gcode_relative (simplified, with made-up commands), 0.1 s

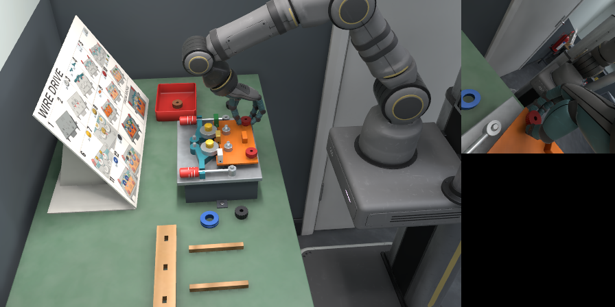R 400 -45 923, 0 0 -100, -99 -11 0, 17, tips 10 24 104, 21 53 105, 6 55 105. Base. Camera 507 832 1583, -6 -75 -66, -100 8 0

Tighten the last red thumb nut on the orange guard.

G91 G1 X0.2 Y-1.3 Z0.2 A-0.4 B0.0 C0.3 S2.7
